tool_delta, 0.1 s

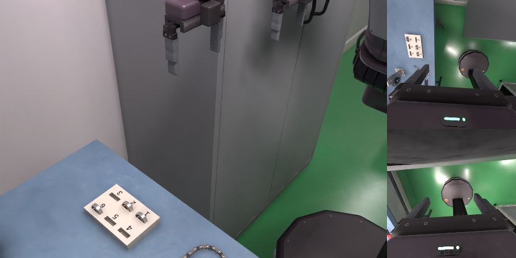R 248 419 926, 0 100 0, 67 0 74, 110. L 6 355 655, 0 100 0, 67 0 74, 110. Camera 640, 0 64 77, 100 -1 0

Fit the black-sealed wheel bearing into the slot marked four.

R500500500500500500500 L497487506500500500460
